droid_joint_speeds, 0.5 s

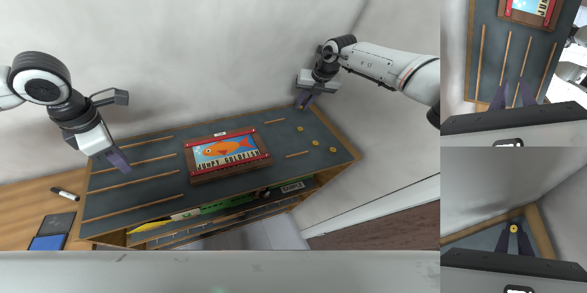R joints 86 30 -100 45 -91 67 -149, 681 -338 28, 24 -6 -97, -24 -97 0, 19. L joints 94 65 -96 124 90 -87 6, 372 267 87, 0 0 -100, -80 -61 0, 30. Torso joints 321. Base. Head 0 54. Camera 143 0 488, 58 0 -81, 0 -100 0

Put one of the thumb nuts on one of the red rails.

[0.15, 0.06, -0.01, 0.30, -0.04, 0.13, 0.23, 1.00, 0.00, 0.00, 0.00, 0.00, 0.00, 0.00, 0.00, 0.77, 0.000, 0.000, 0.000, 0.000, 0.00, 0.00]
